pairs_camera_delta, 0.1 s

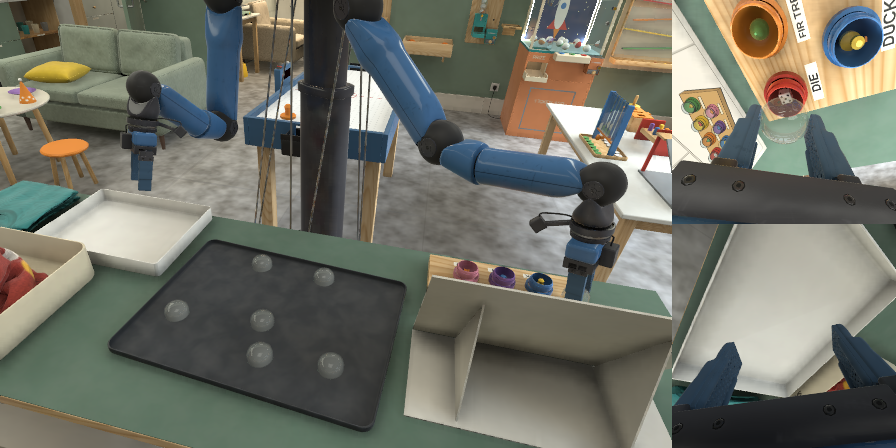R -486 -108 1026, -16 95 28, 55 32 -77, 94. L 467 132 795, 9 89 44, 68 -37 63, 47. Base. Camera 625, 4 -84 -55

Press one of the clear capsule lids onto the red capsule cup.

R: position x=+0 y=+0 z=+0 | L: position x=-1 y=+15 z=+9 rotation rx=+0.1 ry=+0.0 rz=+0.1 grip=-11 | base forward=+0 left=+0 turn_left=+0.0
